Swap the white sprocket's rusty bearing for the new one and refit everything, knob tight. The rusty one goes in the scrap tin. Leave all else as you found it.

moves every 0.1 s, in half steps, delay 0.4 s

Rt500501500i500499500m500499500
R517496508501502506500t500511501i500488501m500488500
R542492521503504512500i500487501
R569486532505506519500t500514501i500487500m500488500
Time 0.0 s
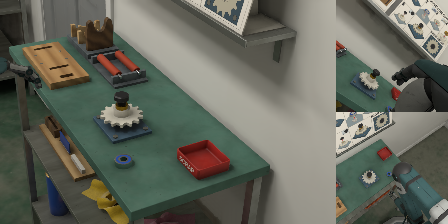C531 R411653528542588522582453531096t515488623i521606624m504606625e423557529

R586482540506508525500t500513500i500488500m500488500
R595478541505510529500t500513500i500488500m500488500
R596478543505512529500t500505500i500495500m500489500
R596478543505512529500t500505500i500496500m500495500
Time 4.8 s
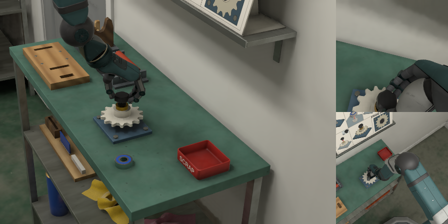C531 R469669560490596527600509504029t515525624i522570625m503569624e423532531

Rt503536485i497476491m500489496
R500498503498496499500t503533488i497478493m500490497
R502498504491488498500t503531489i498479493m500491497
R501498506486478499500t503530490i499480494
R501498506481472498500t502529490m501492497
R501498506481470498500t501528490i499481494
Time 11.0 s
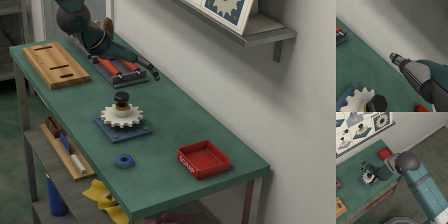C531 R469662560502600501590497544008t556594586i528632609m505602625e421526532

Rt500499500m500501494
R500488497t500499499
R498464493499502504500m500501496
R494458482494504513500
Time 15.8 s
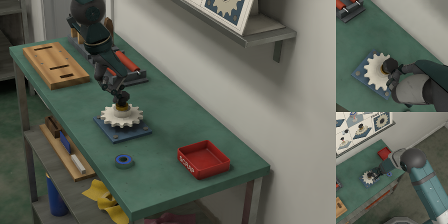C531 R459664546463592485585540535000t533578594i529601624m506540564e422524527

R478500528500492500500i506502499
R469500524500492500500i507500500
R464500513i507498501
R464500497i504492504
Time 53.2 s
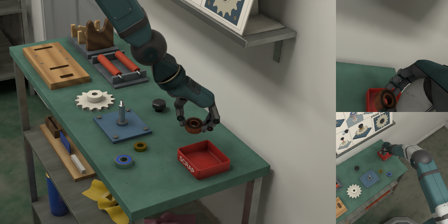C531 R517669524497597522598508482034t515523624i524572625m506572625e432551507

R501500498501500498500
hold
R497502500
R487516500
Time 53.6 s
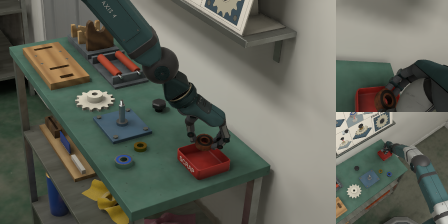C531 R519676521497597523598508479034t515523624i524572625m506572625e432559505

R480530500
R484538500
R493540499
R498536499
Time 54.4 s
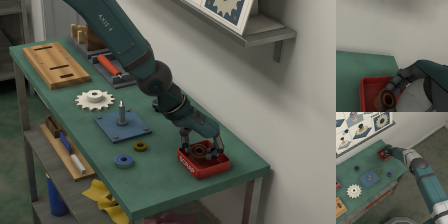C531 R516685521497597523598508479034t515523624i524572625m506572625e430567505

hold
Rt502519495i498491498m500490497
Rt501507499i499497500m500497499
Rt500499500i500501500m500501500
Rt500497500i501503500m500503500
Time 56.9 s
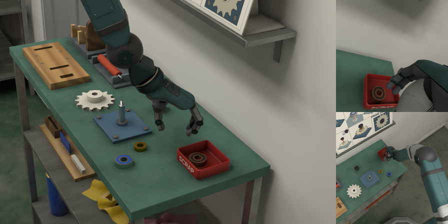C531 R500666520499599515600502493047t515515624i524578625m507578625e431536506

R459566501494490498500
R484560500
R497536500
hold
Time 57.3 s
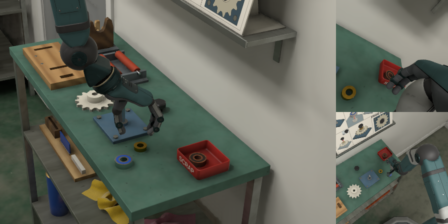C531 R476670519503600502599497512048t515515624i524578625m507578625e430534509

hold
hold
R501522498
R500542497
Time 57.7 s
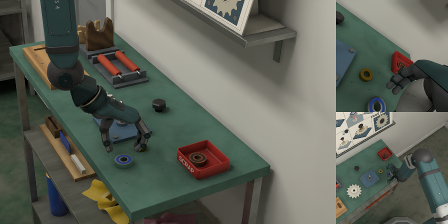C531 R473680519503600501599497515048t515515624i524578625m507578625e431541509

R500548497
R500536500
R500520500
hold
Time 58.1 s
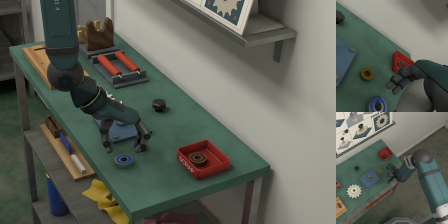C531 R473683519503600501599497515048t515515624i524578625m507578625e431545509

hold
Rt500507500i500494500m500494500
Rt500503500i500499500m500499500
Rt501512499i499495500m500495499
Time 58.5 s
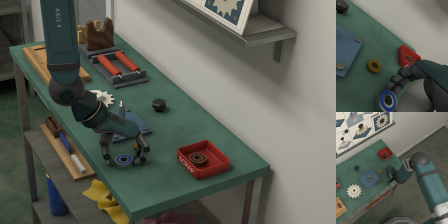C531 R473689519503600501599497515048t515515624i524578625m507578625e431550509

Rt502521496i499491498m499491497
Rt502526493i499487497m499487496
Ri499488497
Rt502523493i499486497m500488497
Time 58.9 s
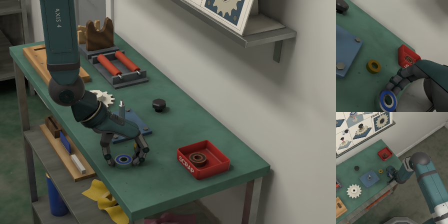C531 R473689519503600501599497515041t515519624i524575625m507575625e431550509

hold
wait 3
R500470500
R499436502
R501408508500498500500
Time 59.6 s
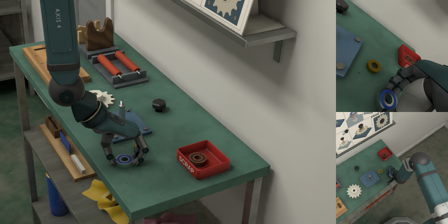C531 R473689519503600501599497515033t516524624i524573625m506572625e431550509

R498402522500494500500
R495420552500488500500
R491448582499482502500
R491476602499478502500
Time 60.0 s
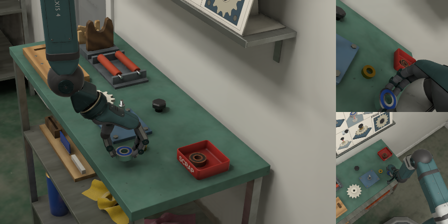C531 R473681519503600501599497515033t516524624i524573625m506572625e431544509

R492492611500476500500
R489500614500478500500
R487500610502478501500
R490498594500482500500
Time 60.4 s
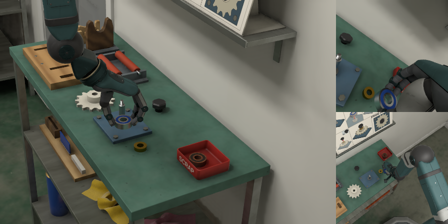C531 R471667534503600500596497527033t516524624i524572625m506572625e427528518

R491498569500486500500
R495498539
hold
hold
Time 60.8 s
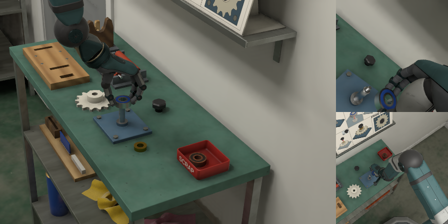C531 R470667555503600501591497541033t516524624i524572625m506572625e423530530

hold
R500508500
R500516500
R500522500
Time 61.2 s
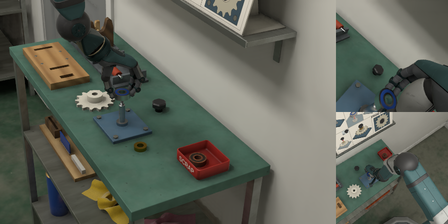C531 R469667560502600501590497544033t516524624i524572625m506572625e422530532

R500524500
R500524500
R498524499
R498516499
hold
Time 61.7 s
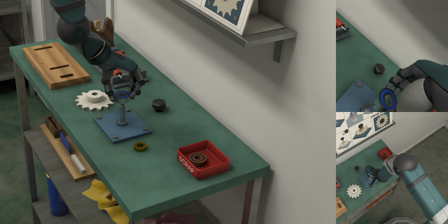C531 R469670560502600501590497544033t516524624i524572625m506572625e422534533

hold
hold
R500516500
R500534500
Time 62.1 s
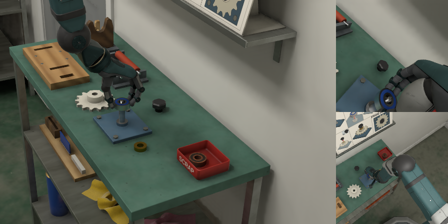C531 R469674560502600501590497544033t515523624i524572625m506571625e423537533

R500544500
R500540500
R500532500
R500522500
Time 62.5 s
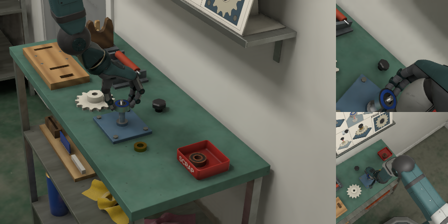C531 R469677560502600501590497544033t515523624i524572625m506571625e423540533

R500512500
hold
hold
Rt501512497i499494499m500494498
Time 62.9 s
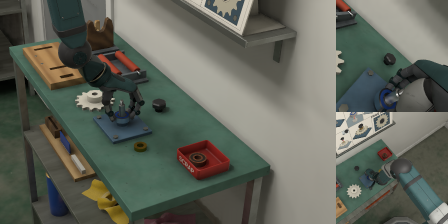C531 R469684560502600501590497544033t515523624i524572625m506571625e424547534

Rt500499500i500499500m500499500
Rt500498500i500502500m500502500
Rt500496500i500504500m500504500
Rt500494500i500506500m500506500
Rt500494500i500506500m500506500
Rt500496500i500502500m500503500
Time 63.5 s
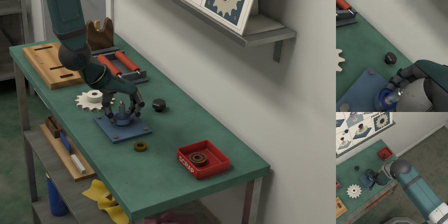C531 R469685560503600501590497544037t515521624i524573625m506572625e424548534

hold
Ri499499500
hold
hold
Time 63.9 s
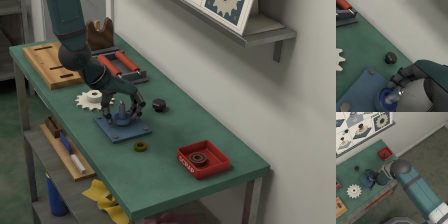C531 R469685560503600501590497544048t515516624i524579625m506578625e424548534

R500466500
R499432502
R493410512500498500500
R482414526500494500500i500501500m500501500
R464442556500486500500
R446478582499480502500
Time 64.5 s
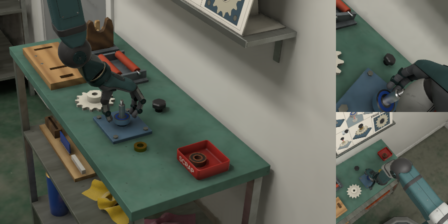C531 R469681560503600501590497544049t515515624i524579625m506579625e424546533

R435498596499476502500
R435504599500476500500
R437518593500476500500
R444534584500480500500
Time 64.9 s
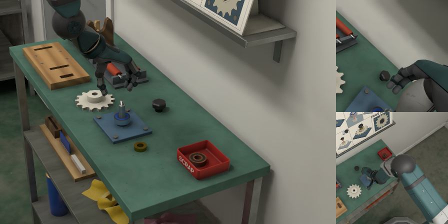C531 R462666570503600502586497551049t515515624i524579625m506579625e418530539

R464550553500488500500
R484554523
R493536505
R499514502
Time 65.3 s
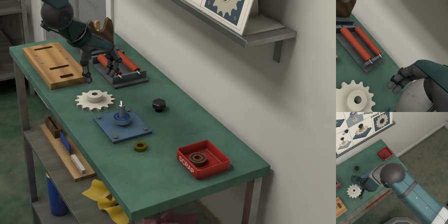C531 R450670588502600501576497565049t515515624i524579625m506580625e411533550

hold
R500500500500500500500
R500502500
R500522500
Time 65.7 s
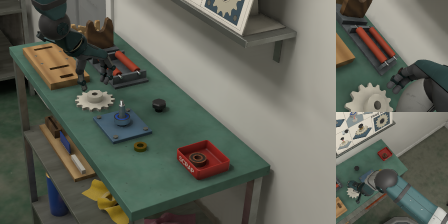C531 R448677591502600502575497566049t515515624i524579625m506580625e411541552

R498540499
R498546499
R500536500
R500520500
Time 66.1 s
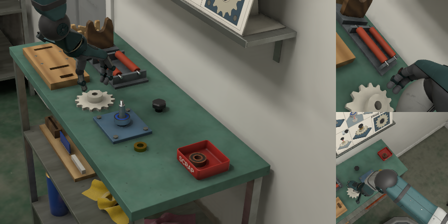C531 R448678591502600502575497566049t515515624i524579625m506580625e411541552

hold
hold
Rt500506500i500494500m500495500
Rt500512500i500488500m500489500
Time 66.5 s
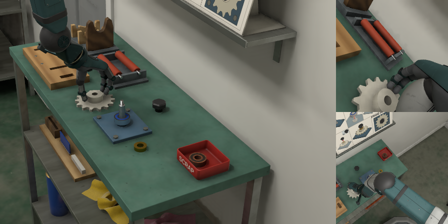C531 R448686591502600502575498566049t515515624i524579625m506580625e411549553

Rm500489500
Rt500506500i500499500m500499500
Rt501518496i499495499m500495498
Rt503530491i498489497m499490496
Rt503530490i498486496m499487495
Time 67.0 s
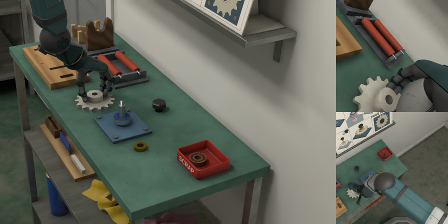C531 R448686591502600502575497566040t515519624i524574625m506575625e411550553

Rt503531489i498482495m499483494
Rt503531490
hold
hold
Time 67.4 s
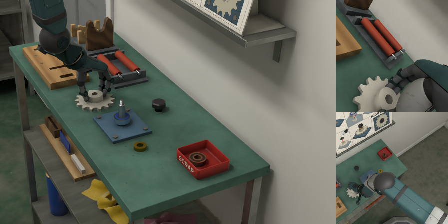C531 R448686591502600502575497566036t515523624i524574626m506574625e411550553

R500472500
R501440498
R504412495
R510406485500504500500
R525420461500510500500
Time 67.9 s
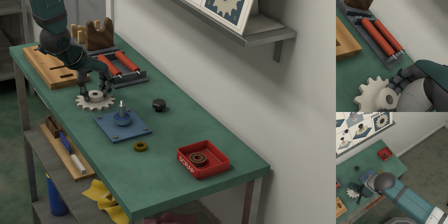C531 R448685591502600502575497566035t515523624i524573625m506573625e411548553

R541446438500516500500
R555472421500520500500
R560488415499522502500
R559498412499522502500
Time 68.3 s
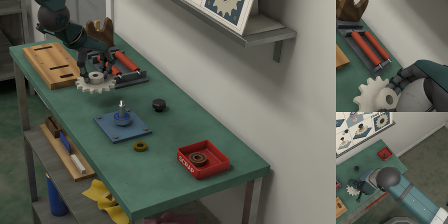C531 R450668587503600502577497564035t515523624i524573625m506573625e411531550

R558500416500520500500
R548500429498516499500
R538498446500512500500
R520498468500508500500
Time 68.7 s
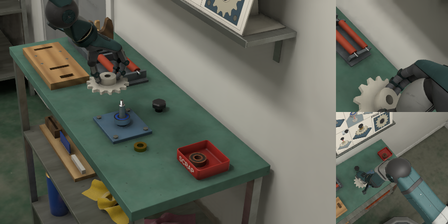C531 R461664571502600502585497552035t515523624i524573625m506573625e417527539

hold
hold
R501500498
hold
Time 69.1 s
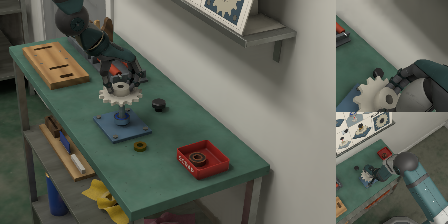C531 R469664561502600501590497544035t515523624i524573625m506573625e421528533

R500506500
R497514500
R497522500
R499524502
R500524500t502531489m500484495
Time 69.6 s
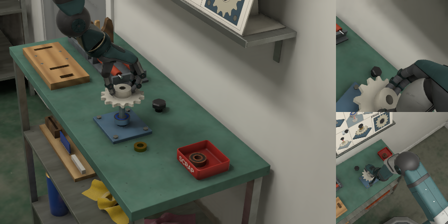C531 R469664560502600501590497544035t515523624i524573625m506573625e421528532

R500522500
R500514500
hold
hold
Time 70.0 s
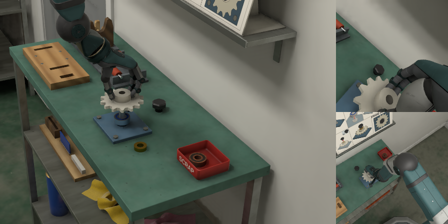C531 R469668560502600501590497544035t515523624i524573625m506573625e422533533

hold
R500520500
R500538500
R500540500
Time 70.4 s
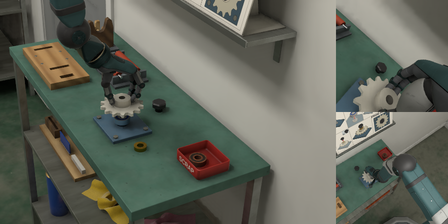C531 R469671560502600501590497544035t515523624i524573625m506573625e422534533

R500528500
R500514500
hold
hold
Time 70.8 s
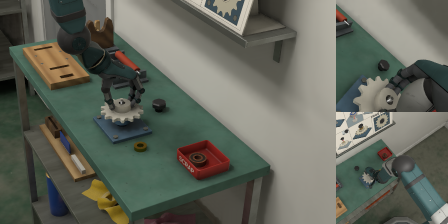C531 R469676560502600501590498544035t515523624i524572625m506573625e423538533

Rt501517496i499492499m500492498
Rt499500500i500499500m500499500
Rt500498500i500502500m500502500
R500502500t500496500i500504500m500504500
Rt501492500i500508500m500507500
Rm500507500
Rt500496500i500502500m500502500
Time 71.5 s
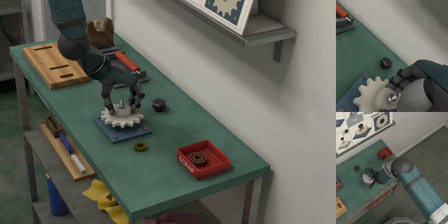C531 R469678560502600501590497544038t514521624i524573625m506574625e423541534

hold
Rt500501500
hold
hold
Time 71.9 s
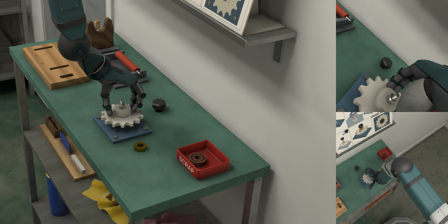C531 R469679560502600501590497544051t515514624i524580625m506580625e423542534

R500468500
R502440494t500505500i500495500m500495500
R518434468500506500500
R531456438500514500500t500501500i500499500m500499500
R546478416500520500500t501508499i500496499m500496499
R550500407500522500500t500502500i500499500m500499500
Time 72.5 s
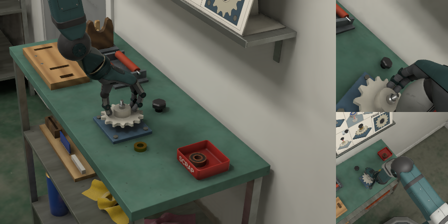C531 R469675560503600502590497544050t515514624i524579625m506580625e423536533

R545530413500520500500t500508499i500495500m500495499
R534556430500514500500t500498500i500501500m500500501
R519566459500508500500i500501500m500501500
R508558483
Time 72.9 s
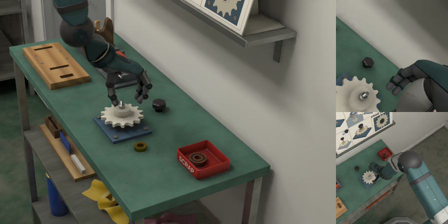C531 R476667547503600501594497534039t515520624i524574625m506575625e426531523

R501534496
R500512497
hold
hold
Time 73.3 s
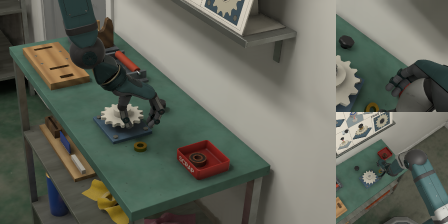C531 R482678536503600501597497525038t515521624i524574625m506574625e429543518

R501522498500500500500
R501542498
R501548498
R501536498
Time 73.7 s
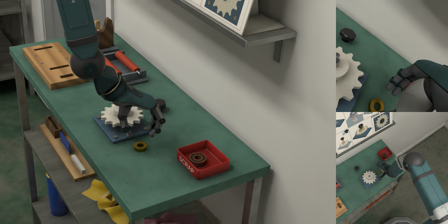C531 R482680536503600501597497525040t515520624i524574625m506575625e429544518

R500520500
hold
Rt500505500i500495500m500495500
Rt500511500i500488500m500489500
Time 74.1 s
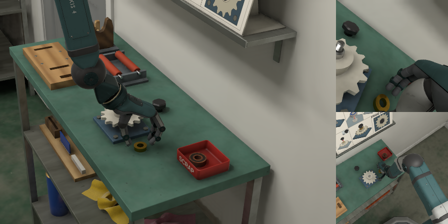C531 R482688536503600501597497525040t515520624i524574625m506575625e430552518

Rm500489500
Rt500502500i500499500m500499500
Rt501506499i499500499m500500499
Rt501513497i499496498m500497498
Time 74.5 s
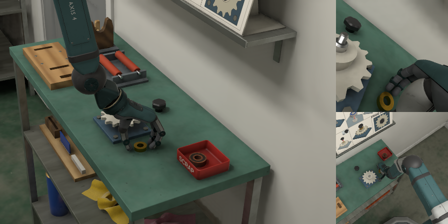C531 R482689536503600501597497525036t515521624i524572625m506572625e430553518

Rt501516495i499493497m500494497
Ri499493498
Rt501516496i499490498m500492498
Rm500492498
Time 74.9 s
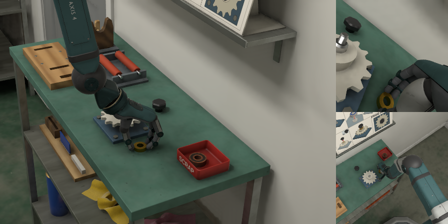C531 R482689536503600501597497525028t515525624i524568625m506568625e430553518

hold
R500496500
R500472500
R500442500
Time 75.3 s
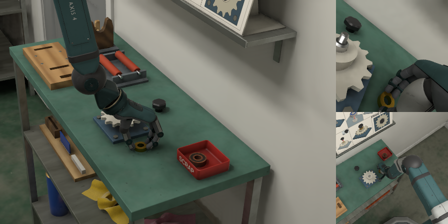C531 R482689536503600501597497525024t515528623i524567625m506567625e430553518

R498414506500498500500
R492406514500496500500
R478420541500490500500
R464444568499484502500
